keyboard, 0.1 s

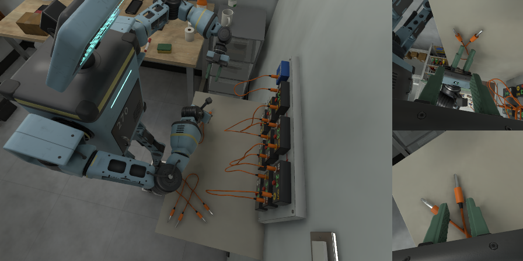R 58 855 563, 37 78 51, 81 0 -59, 28. L 85 733 709, -29 66 -70, 92 0 -38, 41. Base. Camera 896, 0 88 47, 100 0 0

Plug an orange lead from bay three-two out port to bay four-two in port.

R> d3 f6 w3
